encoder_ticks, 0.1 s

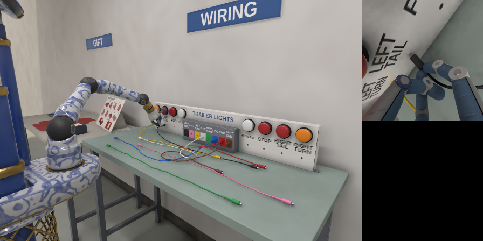R joints -41 56 -60 85 78 37 138, 742 48 55, 61 -1 -79, -79 4 -61, 12, tips 0 26 112, 11 3 144, -5 1 142. Torso joints 500. Base. Camera -343 -999 426, 76 61 -22, 62 -78 -1
1584,2689,1367,3017,2936,2465,3614,12,0,26,112,11,3,144,-5,1,142,500,0,0,2048

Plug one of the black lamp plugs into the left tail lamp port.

1599,2703,1364,2981,2923,2480,3640,0,0,26,111,-3,2,137,6,-1,136,500,0,0,2048
